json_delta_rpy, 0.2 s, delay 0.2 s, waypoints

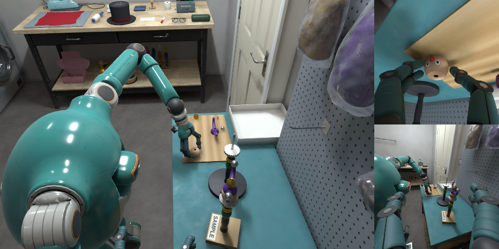R 266 -306 410, 32 95 -7, 94 -31 13, 126, tips 0 -75 146, 12 74 147, -12 74 147. L 398 286 39, 33 -27 -90, 62 78 0, 52, tips 0 35 146, 12 -34 146, -12 -34 147. Base. Camera 323 -564 934, 4 76 -65, 100 -6 -1

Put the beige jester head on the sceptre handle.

{"right": {"position": {"x": 0.4, "y": -0.9, "z": -0.6}, "rotation": {"roll": 0.2, "pitch": -0.1, "yaw": -0.3}}, "left": {"position": {"x": 0.0, "y": 0.0, "z": -6.0}, "rotation": {"roll": 0.1, "pitch": -0.1, "yaw": 0.0}, "grip": 0.21, "thumb": {"thumb_x": 0.0, "thumb_y": -13.3, "thumb_z": -2.7}, "index": {"index_x": 0.0, "index_y": 10.4, "index_z": -1.8}, "middle": {"middle_x": 0.0, "middle_y": 10.8, "middle_z": -1.8}}, "base": {"forward": -0.1, "left": 0.0, "turn_left": 0.0}}
